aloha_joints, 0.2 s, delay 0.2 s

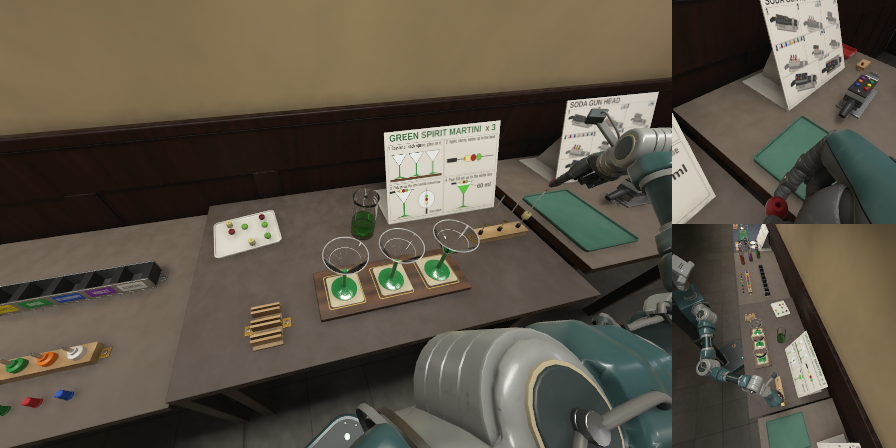R joints 112 120 -89 68 63 -61 50, 164 -855 1037, 42 -4 -91, -10 -100 0, 6, tips 15 32 124, 16 61 125, 7 45 63, -10 43 56, -22 42 51. Torso joints 696. Base. Head -38 46. Camera 113 -57 1419, 55 -42 -72, -61 -79 0
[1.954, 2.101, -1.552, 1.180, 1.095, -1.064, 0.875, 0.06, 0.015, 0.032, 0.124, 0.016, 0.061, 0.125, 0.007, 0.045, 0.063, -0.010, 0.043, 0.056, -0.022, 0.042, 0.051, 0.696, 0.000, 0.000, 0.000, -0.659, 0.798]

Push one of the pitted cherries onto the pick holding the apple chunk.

[1.972, 2.086, -1.610, 1.141, 1.105, -1.014, 0.874, 0.00, 0.016, 0.043, 0.121, 0.017, 0.049, 0.121, 0.007, 0.045, 0.063, -0.011, 0.042, 0.057, -0.021, 0.042, 0.051, 0.696, 0.000, 0.000, 0.000, -0.656, 0.799]
